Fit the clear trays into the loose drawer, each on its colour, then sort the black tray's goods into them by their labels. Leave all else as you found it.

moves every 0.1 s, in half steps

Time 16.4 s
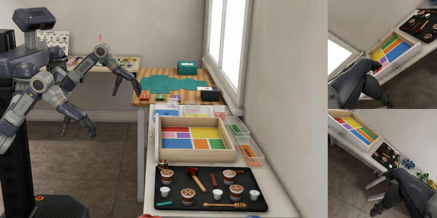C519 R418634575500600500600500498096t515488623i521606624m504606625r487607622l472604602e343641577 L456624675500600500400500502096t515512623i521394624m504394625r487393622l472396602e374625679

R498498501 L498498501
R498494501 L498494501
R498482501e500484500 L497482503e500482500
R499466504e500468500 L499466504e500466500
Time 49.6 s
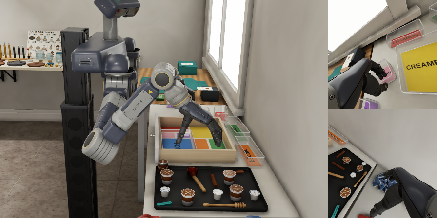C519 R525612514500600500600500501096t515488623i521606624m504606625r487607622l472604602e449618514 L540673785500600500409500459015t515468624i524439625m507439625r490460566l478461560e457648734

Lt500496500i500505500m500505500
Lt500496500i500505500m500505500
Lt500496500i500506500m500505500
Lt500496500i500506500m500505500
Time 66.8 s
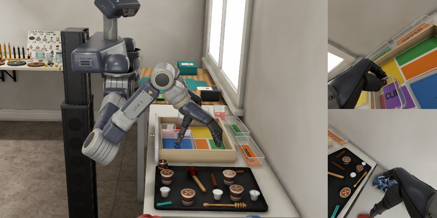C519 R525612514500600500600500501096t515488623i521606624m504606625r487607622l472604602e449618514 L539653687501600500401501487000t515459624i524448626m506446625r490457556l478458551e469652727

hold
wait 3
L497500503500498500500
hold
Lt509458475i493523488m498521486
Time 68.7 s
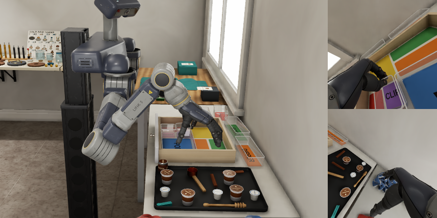C519 R525612514500600500600500501096t515488623i521606624m504606625r487607622l472604602e449618514 L536669685511599503401511490000t515459625i524448626m507446625r490457556l478458551e448652727

L496514501e500484523
L498504501e506490518
hold
hold
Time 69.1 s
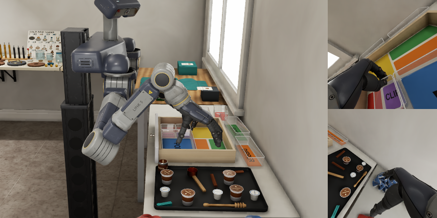C519 R525612514500600500600500501096t515488623i521606624m504606625r487607622l472604602e449618514 L536671685510599502401511490000t515458625i524448626m507446625r490457556l478458551e448650730

L498500501
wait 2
Lt507467483i494518491m498517490
Lt502488496i498506498m499506497
Lt500501500i499499500m501499500
Lt500502500i499498500m501498500
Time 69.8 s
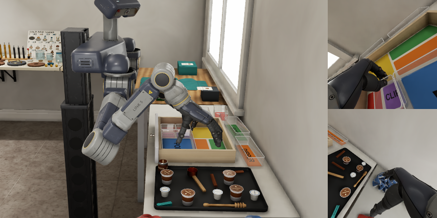C519 R525612514500600500600500501096t515488623i521606624m504606625r487607622l472604602e449618514 L535671685510599502401511490000t515460625i525447626m507445626r490457556l478458551e448650731

Lt500503500i500497500m500497500
Lt500503499i500496499m500496499
Lt500508499i500492499m500492499r500501502l501502502
Lt500506500i499493500m500496500r500502506l500501503
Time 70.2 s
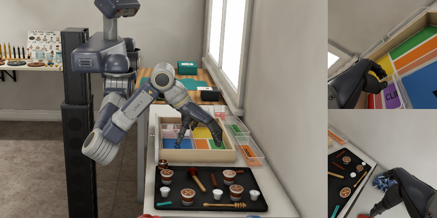C519 R525612514500600500600500501096t515488623i521606624m504606625r487607622l472604602e449618514 L535671685510599503401511490009t515465624i524442625m507440625r490458557l478459552e448650731

Li499496500r500501504l501502505
Ll500501503
Lm499500500r500500502
Ll500500502
Lr500500502
Lr500500502
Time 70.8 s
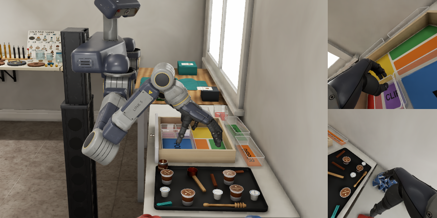C519 R525612514500600500600500501096t515488623i521606624m504606625r487607622l472604602e449618514 L535671685510599503401511490016t515469625i523438625m506438625r490459563l478460558e448650731

Lr500500502l501500502
Lr500500502
Le514484524
Lr500501501e528466546
Le533458550
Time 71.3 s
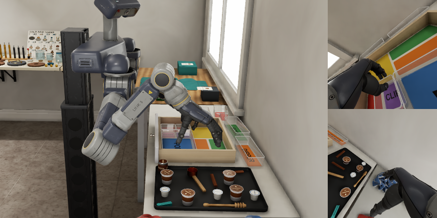C519 R525612514500600500600500501096t515488623i521606624m504606625r487607622l472604602e449618514 L535671685510599503401511490016t515469625i523438625m506438625r490459565l479461559e451646736

Le535456548
Le538454547
Le531462533
hold
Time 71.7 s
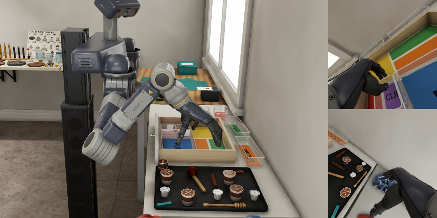C519 R525612514500600500600500501096t515488623i521606624m504606625r487607622l472604602e449618514 L535671685510599503401511490016t515469625i523438625m506438625r490460566l479461559e459637745

hold
hold
L500478502
L502454507
